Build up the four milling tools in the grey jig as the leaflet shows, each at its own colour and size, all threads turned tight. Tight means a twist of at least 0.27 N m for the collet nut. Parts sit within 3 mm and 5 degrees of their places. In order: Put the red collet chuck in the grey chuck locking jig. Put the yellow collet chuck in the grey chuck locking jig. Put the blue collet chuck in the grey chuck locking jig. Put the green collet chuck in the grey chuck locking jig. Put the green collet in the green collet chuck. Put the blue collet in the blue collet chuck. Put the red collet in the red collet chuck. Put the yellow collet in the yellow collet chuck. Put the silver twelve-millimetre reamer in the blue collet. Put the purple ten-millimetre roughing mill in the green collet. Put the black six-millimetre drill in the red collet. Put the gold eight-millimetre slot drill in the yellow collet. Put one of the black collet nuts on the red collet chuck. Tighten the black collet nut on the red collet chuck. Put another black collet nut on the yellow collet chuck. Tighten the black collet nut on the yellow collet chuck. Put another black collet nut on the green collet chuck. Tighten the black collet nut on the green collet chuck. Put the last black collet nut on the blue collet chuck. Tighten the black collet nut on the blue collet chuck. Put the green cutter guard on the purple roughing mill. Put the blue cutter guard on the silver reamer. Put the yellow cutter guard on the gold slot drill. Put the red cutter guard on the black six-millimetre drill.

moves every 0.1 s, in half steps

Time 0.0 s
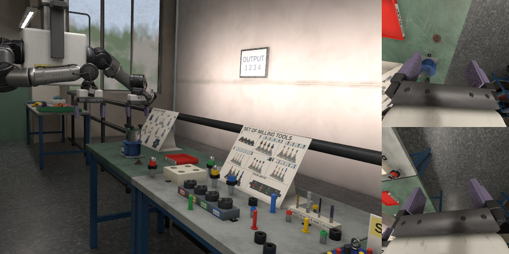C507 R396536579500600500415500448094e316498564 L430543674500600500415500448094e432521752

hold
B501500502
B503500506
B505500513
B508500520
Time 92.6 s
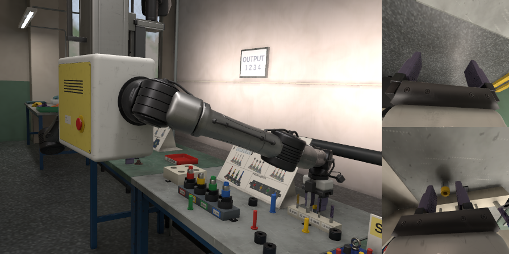C507 R617606527500600500548500412042e565541466 L428586598500600500562500421094e351565592

hold
hold
hold
hold
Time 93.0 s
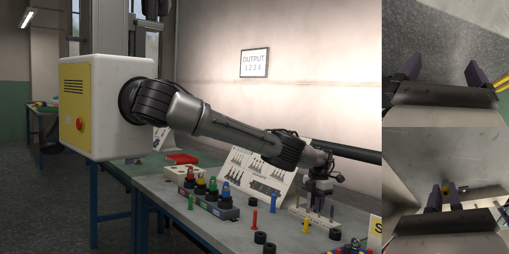C507 R617606527500600500548500412018e565541466 L428586598500600500562500421094e351565592

hold
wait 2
R500486500
R500468500
R500440502e512470480
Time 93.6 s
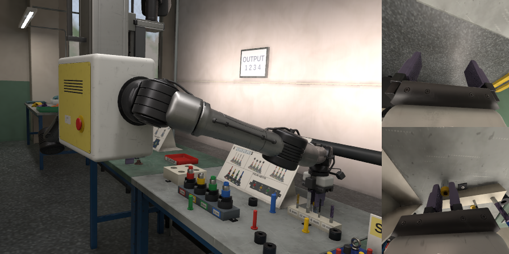C507 R617601527500600500548500412018e566540465 L428586598500600500562500421094e351565592

R495420503e517458477
R489408504e515456472
R479410504e515462476
R470420507e509466473
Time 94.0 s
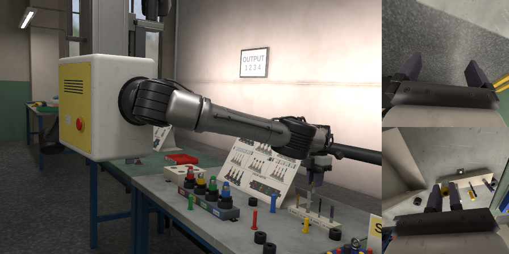C507 R614582528500600500548500412018e569532460 L429587598500600500562500421094e351565592

R462432509
R453444514
R444456514
R438470517
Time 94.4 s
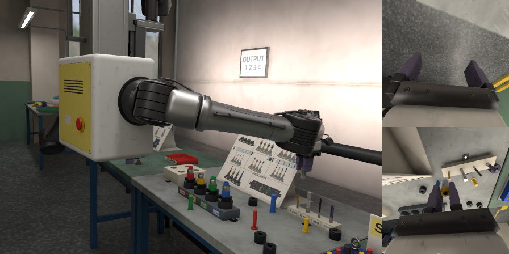C507 R603571530500600500548500412018e571527456 L429586598500600500562500421094e351565592

R429482519
R412492524
R395498529
R382500533e497506514
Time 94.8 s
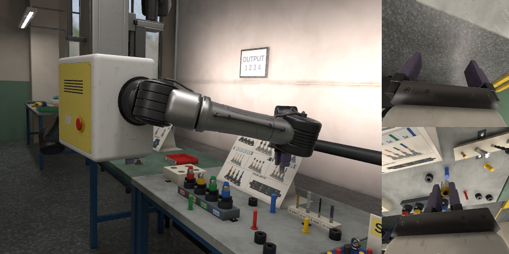C507 R583570536500600500547500412018e571528455 L428587598500600500562500421094e351565592

R374502533
R373500535
R371502535
R371500535
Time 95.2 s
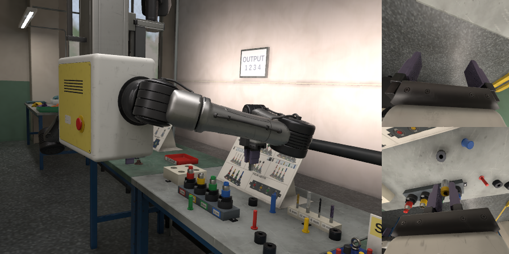C507 R556570543500600500547500412018e569531462 L428587598500600500562500421094e351565592

R373500535
R375500536e482508566
R378502534
R389504530
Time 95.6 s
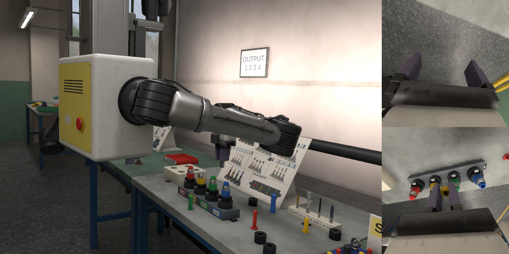C507 R529570550500600500548500412018e565533476 L429587598500600500562500421094e351565592

R404508525
R423514520
R442518516
R466520510
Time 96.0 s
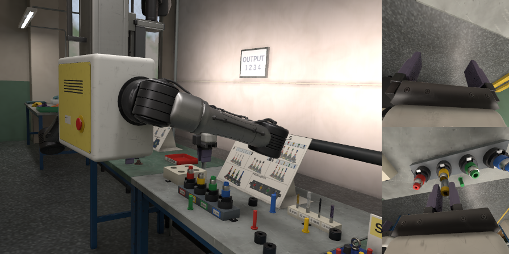C507 R514573554500600500548500412018e559537486 L428586599500600500562500421094e351565592

R483522505
R496518501
R498510500
hold
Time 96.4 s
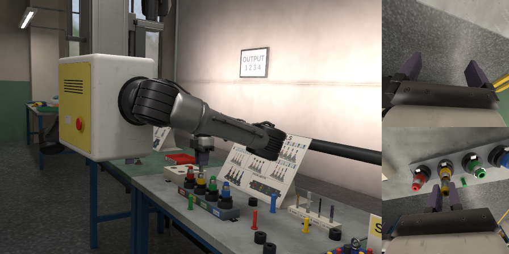C507 R513576555500600500548500412018e558540487 L428586598500600500562500421094e351565592

hold
hold
R502508500
R502518500
R500526500
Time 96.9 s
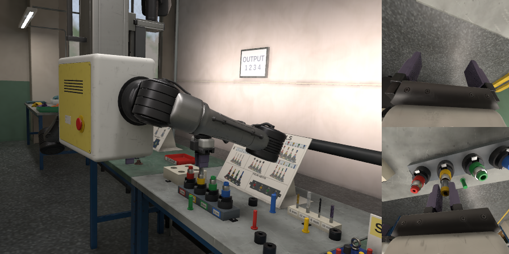C507 R513579555500600500548500412018e558541487 L428587598500600500562500421094e351565592

R500530500
R500528500
R500524500
R500516500
